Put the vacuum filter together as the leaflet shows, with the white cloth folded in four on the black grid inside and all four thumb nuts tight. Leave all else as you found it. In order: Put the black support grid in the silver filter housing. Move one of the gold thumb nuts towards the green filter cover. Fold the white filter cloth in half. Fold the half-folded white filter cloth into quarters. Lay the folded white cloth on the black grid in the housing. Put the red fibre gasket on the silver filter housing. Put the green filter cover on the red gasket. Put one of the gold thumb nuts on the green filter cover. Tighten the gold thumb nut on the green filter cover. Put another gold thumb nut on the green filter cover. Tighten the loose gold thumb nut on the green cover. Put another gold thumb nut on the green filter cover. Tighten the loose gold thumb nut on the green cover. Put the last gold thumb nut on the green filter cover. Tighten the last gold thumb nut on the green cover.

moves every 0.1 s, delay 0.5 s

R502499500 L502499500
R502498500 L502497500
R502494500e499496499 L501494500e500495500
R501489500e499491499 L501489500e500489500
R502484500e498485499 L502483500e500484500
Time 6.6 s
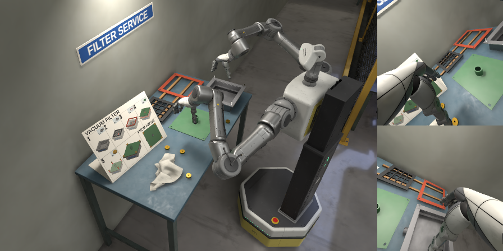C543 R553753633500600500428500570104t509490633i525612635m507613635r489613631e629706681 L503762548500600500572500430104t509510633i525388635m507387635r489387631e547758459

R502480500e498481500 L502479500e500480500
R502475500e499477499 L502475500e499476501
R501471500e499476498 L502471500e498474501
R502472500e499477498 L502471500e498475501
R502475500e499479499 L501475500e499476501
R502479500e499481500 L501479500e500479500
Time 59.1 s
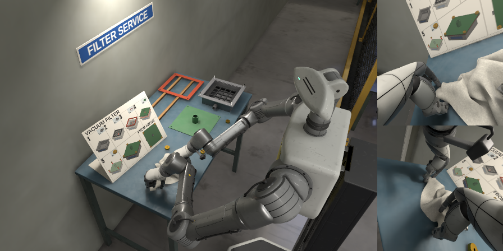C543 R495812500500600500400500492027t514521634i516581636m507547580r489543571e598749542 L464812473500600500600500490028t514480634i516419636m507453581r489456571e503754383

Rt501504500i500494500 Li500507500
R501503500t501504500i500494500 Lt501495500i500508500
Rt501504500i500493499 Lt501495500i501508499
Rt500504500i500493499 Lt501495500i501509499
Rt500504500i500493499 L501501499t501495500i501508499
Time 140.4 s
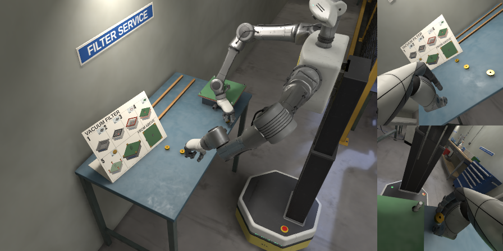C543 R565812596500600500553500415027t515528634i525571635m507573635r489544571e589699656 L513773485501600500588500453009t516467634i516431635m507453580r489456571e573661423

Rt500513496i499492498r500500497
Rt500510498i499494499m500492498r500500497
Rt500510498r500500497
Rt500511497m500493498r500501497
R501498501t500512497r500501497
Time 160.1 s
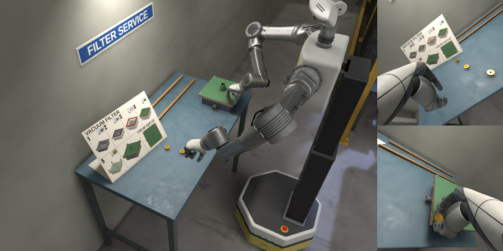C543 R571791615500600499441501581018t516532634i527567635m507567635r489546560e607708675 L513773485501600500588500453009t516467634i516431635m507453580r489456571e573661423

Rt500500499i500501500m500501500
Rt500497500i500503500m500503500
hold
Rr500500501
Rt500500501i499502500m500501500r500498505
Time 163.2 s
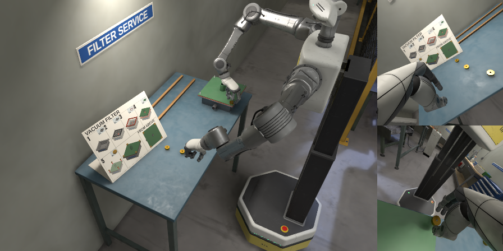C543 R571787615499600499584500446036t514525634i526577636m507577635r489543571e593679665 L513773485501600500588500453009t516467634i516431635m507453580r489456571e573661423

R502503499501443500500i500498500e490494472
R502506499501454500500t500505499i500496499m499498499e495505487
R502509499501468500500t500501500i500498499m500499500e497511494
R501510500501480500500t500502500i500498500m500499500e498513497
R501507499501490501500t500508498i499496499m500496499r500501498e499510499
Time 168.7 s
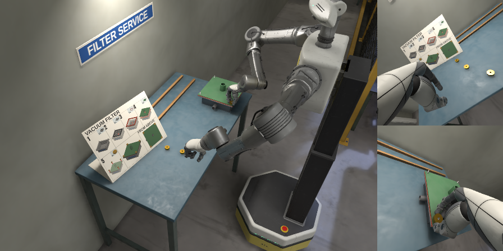C543 R571791615500600500457500590021t515530634i527568636m507568636r489546560e606715672 L513773485501600500588500453009t516467634i516431635m507453580r489456571e573661423

Rm500503499
Rt500501500i500502500m500502500r500499503
R501497501500498500500t500498500i500505500m500505500r500499506
R501493501500494500500r500499506
R502490501500486500500i499503500m499503500r500499506
R502489501500476500500r500499505e502474513
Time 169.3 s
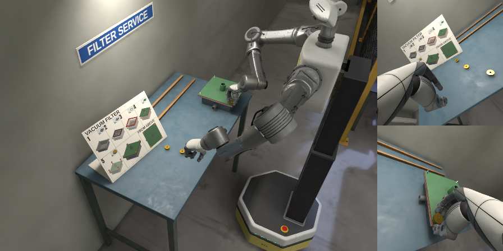C543 R571791614500600500457500590028t515527634i527571635m507571635r489546560e606715671 L513773485501600500588500453009t516467634i516431635m507453580r489456571e573661423

R502491501500463500500r500499504e506465519
R501494501499450500500e514460525
R502498501499442500500e522458530
R502499502499438500500
R502499502499437500500e529459527
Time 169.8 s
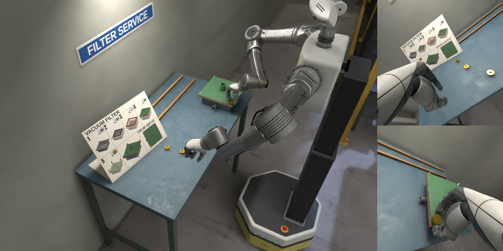C543 R571788614500600500445500584036t514525634i526577635m507577635r489544568e606709674 L513773485501600500588500453009t516467634i516431635m507453580r489456571e573661423

R502499502499437500500e524462520
R502498502498438500500e516467511
R501499502498438499500
R501499502499438499500
R501500502499438499500
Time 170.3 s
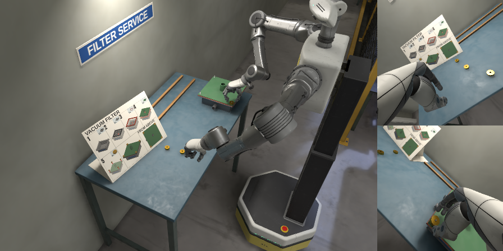C543 R571787614500600501401500517036t514524634i525577635m506577635r489544571e613692685 L513773485501600500588500453009t516467634i516431635m507453580r489456571e573661423

R501499502499438499500
R500499502499438498500
R500499501500438498500
R499499500500438499500
R500499499500438499500
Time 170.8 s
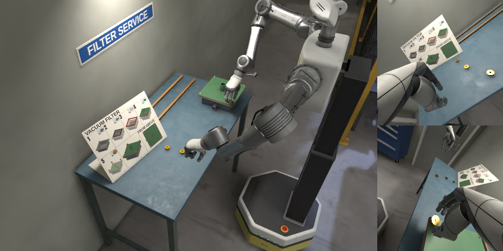C543 R571787615499600501450501414036t514524634i525577635m506577635r489544571e617677688 L513773485501600500588500453009t516467634i516431635m507453580r489456571e573661423

R500499499501438499500
R500499499501438499500
R501499498502438499500
R501499498502438500500
R501499499502438500500
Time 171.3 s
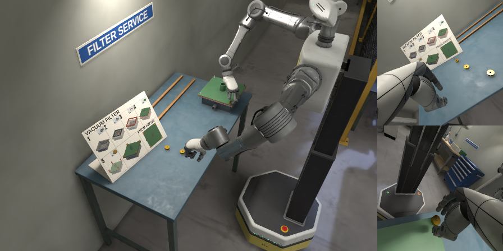C543 R571787615499600500544500410036t514524634i525577635m506577635r489544571e604678677 L513773485501600500588500453009t516467634i516431635m507453580r489456571e573661423

R501500499501438500500e479486451
R502501499501438500500
R502502499501444500500t500502500i500498500m500498500e491498475
R501505499502454500500t500506500r500500499e496510491
R501509500501467500500t500500501i500499500m500500501r500499500e498515498
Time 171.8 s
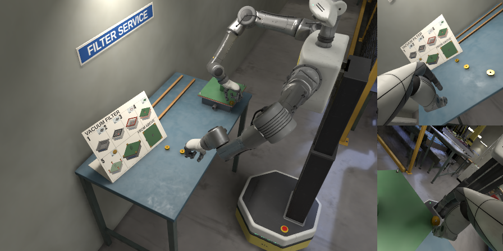C543 R571787615499600499600501509036t514524634i525577635m506577635r489544571e584675650 L513773485501600500588500453009t516467634i516431635m507453580r489456571e573661423

R501510500501479500500t500502500i500499500m500499500r500499500e498514497
R502508499501490501500t501510498i499494499m500494499r500500498e499512499
R501503498500496501500t501503500i500498500m500497500r500501500
Rt500498500i500496500m500496500
Rm500496501
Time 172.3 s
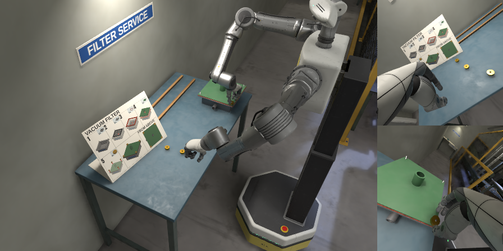C543 R571788615500600499556500583032t515527634i525575635m506576635r489544571e581673640 L513773484501600500588500453009t516467634i516431635m507453580r489456571e573661423

Ri500496500r500500501
Rt500501500i500501500m500499500
Rt501512498i500496499m500496498r500500499
Rt502522494i499491497m500491495r500500497
Rt502523493i499489497m500489495r500500497
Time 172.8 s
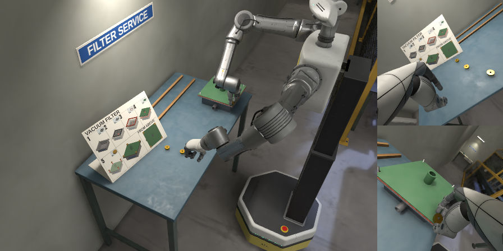C543 R571791614500600500538500593026t515529634i525571635m506571635r489544571e580676640 L513773485501600500588500453009t516467634i516431635m507453580r489456571e573661423

Rt501517495i499492498m500491497r500500497
Rt501519494i498489497m500489496r500500497
Rt502522492i498488496m499488495r500500497
Rt502524492i498487496m499487495r500500497
Rt502527490m499487494r500501497
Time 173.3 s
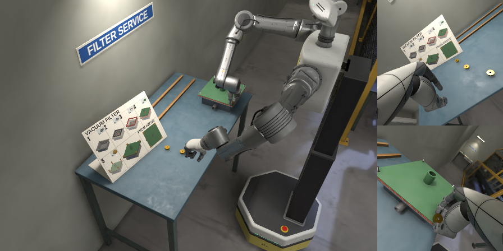C543 R571791614500600500538500593021t516532634i526569635m507568635r489544570e580676640 L513773485501600500588500453009t516467634i516431635m507453580r489456571e573661423

Rt502527490i497486495r500501497
R501499501500507500500t502526490r500501497
R500499501500519500500t502526490
R500499501500533500500t502526490r500501498
R500500501500547500500t502526491m500488495
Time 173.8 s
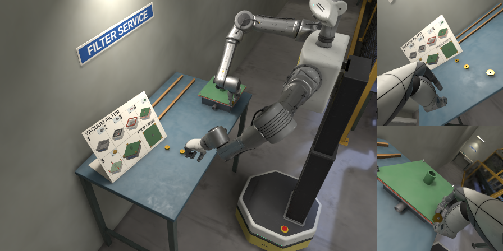C543 R571791614500600500538500593019t516532634i526568635m506567635r489544565e580676640 L513773485501600500588500453009t516467634i516431635m507453580r489456571e573661423

R500500502500555500500t502526491r499501499
R500499502500558500500t502526490
R500499502500559501500t502526490
R500499503499559501500t502526490e522515538
R501499503499558501500t501526490
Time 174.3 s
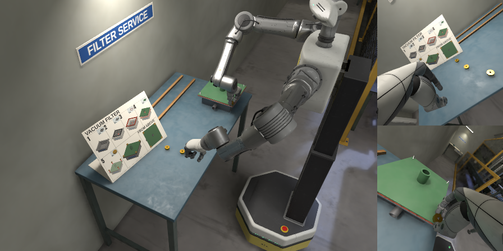C543 R571791614500600500565500576019t516533633i525569635m506567635r489546561e582682645 L513773485501600500588500453009t516467634i516431635m507453580r489456571e573661423

R501499503499558500500t501525490
R501499503499559500500t501525490
R502499503499559501500t501525491
R502499503499559501500t501525491
R503499503499559501500t501525491e539497535
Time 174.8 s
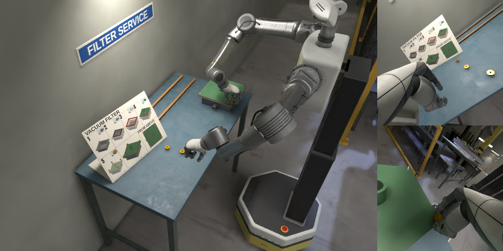C543 R570791614500600501600500494019t516533633i525569635m506567635r488546560e590689659 L513773485501600500588500453009t516467634i516431635m507453580r489456571e573661423

R503499502499558501500t501525491
R503499502499558501500t500525491
R503499501499559501500t500525491
R503499500499559500500t500525491
R503498499499558500500t500525491
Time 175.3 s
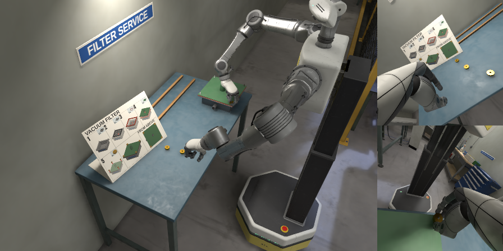C543 R570791615500600501547501412019t516533633i525569635m506567635r488546560e607692680 L513773485501600500588500453009t516467634i516431635m507453580r489456571e573661423

R502498498499558501500t500525491e477480483
R502498500500553501500t500526490e491506493
R504499501501543501500t501528490i499488496m500491496e502526502
R504499501502534500500t500528490e510536507
R503499500501528500500t500527490i498487496e512538507
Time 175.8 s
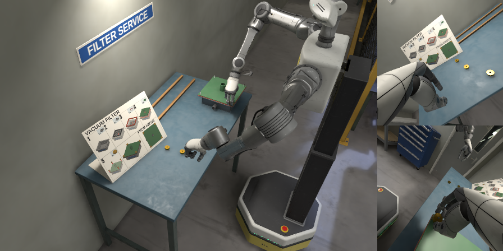C543 R571791615501600500448501414019t516533633i525569635m506567635r488546560e617682689 L513773485501600500588500453009t516467634i516431635m507453580r489456571e573661423

R503499500501525500500t500526490i497486495m500489495e508534503
R502499500501523501500t500526490
R502499499501523501500t500526490
R502499499500524501500t500526490e490517489
R502499499500524500500t500526490
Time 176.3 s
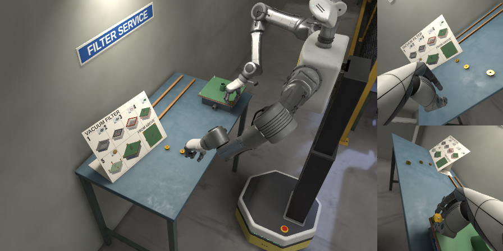C543 R571791615500600499402500481018t516532634i526568635m506566635r488546560e614685686 L513773485501600500588500453009t516467634i516431635m507453580r489456571e573661423

R501499500501523500500t500526490
R501499500501523500500t500526490e489517486
R501499500501524500500t500526490
R502499501500524500500t500526490
R502499501500524500500t499526490e492516487
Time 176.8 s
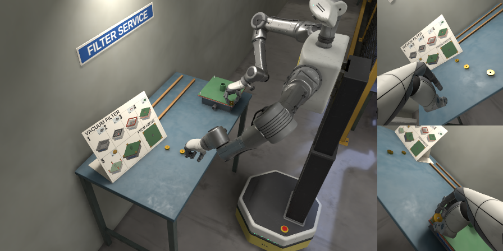C543 R571791615500600500403500523018t516533633i526569635m506567635r488546560e614698685 L513773485501600500588500453009t516467634i516431635m507453580r489456571e573661423

R502499501501524500500t499526491
R502499501501523500500t499526490e488510484
R502499500501518500500t499526490
R501499500500510500500t499526490
R502499501t499526490
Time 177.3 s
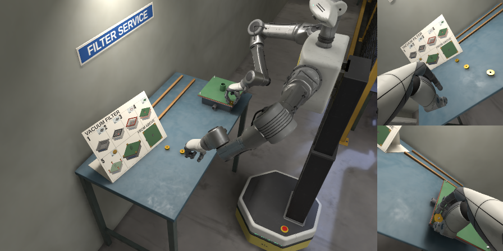C543 R571791614500600499422501563018t516533633i526568635m506567635r488546560e609709678 L513773485501600500588500453009t516467634i516431635m507453580r489456571e573661423

Rt499526490
Rt499526490
R501499500500500500500t499526490
Rt499526490
Rt499526490
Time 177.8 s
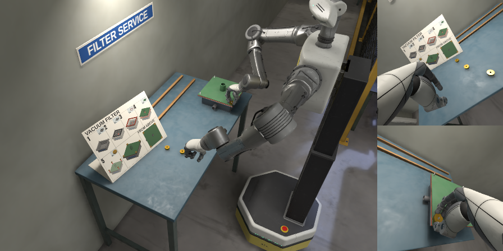C543 R571791614500600500443500582019t516533634i526567635m506568635r488546560e607712674 L513773485501600500588500453009t516467634i516431635m507453580r489456571e573661423

R502499501t499526490
Rt499516495i498492498m500492497
Rt500503500i500499500m500499500
R502498501500499500500t500499500i500501500m500501500
R502494501500496500500
R501490501500490500500t500500499i500501499m500500499
R501489500500482500500t500500499m500501500
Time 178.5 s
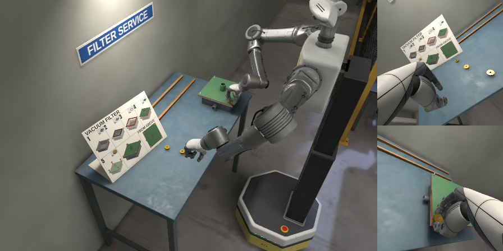C543 R571791614500600500443500582019t516532634i526568635m507568635r488546560e607712674 L513773485501600500588500453009t516467634i516431635m507453580r489456571e573661423

R502493500500476500500t500497500i500503500m500504500r500499502e504477512
R502500501500473501500t499496501i499505501m500505500r500499505e506479512
R502506501500475501500i499504501r501497507
R501509501499482500500r501498507
R501508501499489500500t500503500i500498500m500497500r500499507
R501504500499495500500t501506500i500496500m500496500r500500504
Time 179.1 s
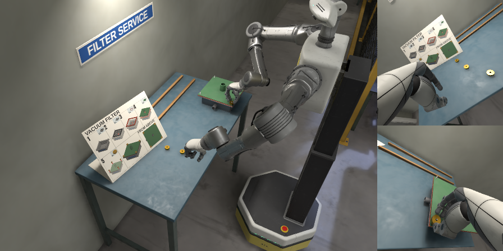C543 R571788614501600500429500570023t515531633i527570634m507570635r488546560e608706678 L513773485501600500588500453009t516467634i516431635m507453580r489456571e573661423

R502501500i500496500m500496500
Rt501504500i500496500m500496500
Rt500499500i500498500m500496500
Rt500501500i500499500m501500500
Rt501511497i499496499m500497498r500500499
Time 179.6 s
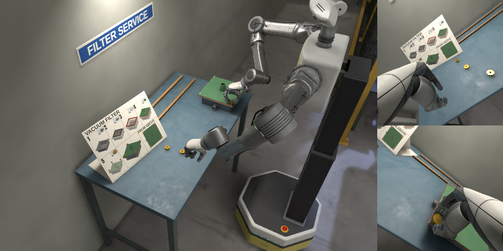C543 R571791615500600500410500544028t515529634i526573635m507572635r489543570e611702681 L513773485501600500588500453009t516467634i516431635m507453580r489456571e573661423

Rt502523493i498490497m500492496r500500497
Rt503531488i498486495m499487494
Rt503529489i498486495r500500497
R501499500500503500500t503529489i498485495m499487495r500500497
R501499500500511500500t503528489r500500497
R501499500500518500500t503529489r500500497e493511491
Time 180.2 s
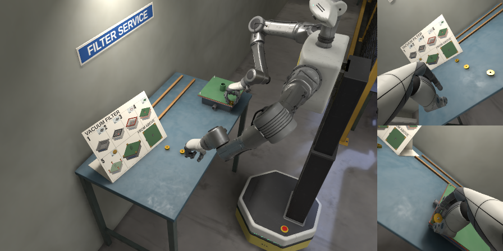C543 R571791615500600500410500543020t516532634i525570635m507569635r489543570e611702681 L513773485501600500588500453009t516467634i516431635m507453580r489456571e573661423

R500499500500521500500t503529489m500489496r500501497
R500499499501521500500t503529489m500490496r500501497
R500499499501522500500t503529489r500501497e492516487
R500499499500519501500t503529488r500501498
R501500500500512500500t503529489m499488495
